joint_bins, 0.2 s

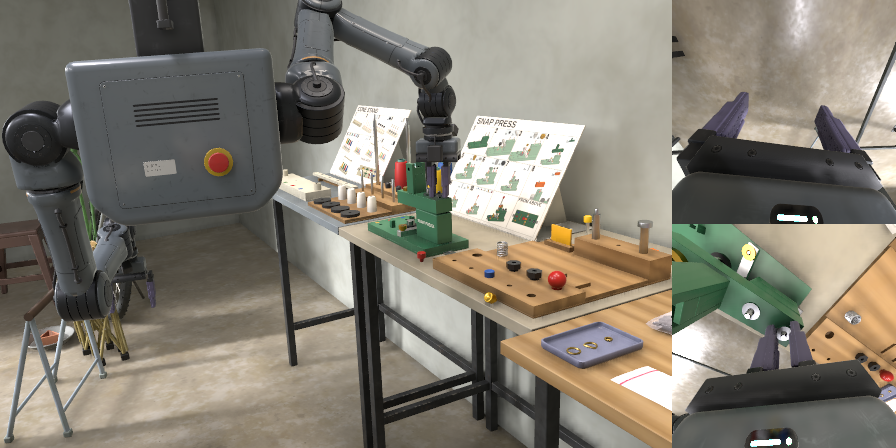R joints 126 5 100 129 57 19 -15, 215 -548 945, 0 0 -100, -52 -85 0, 19. L joints 7 0 -4 95 3 -102 2, 469 220 673, 0 0 -100, 0 100 0, 94. Torso joints 330. Base. Camera -1126 -71 1268, 95 -16 -26, -19 -98 -7

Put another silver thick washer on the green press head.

126 129 130 128 128 126 128 0 128 128 128 128 128 128 128 255 128 128 128 128
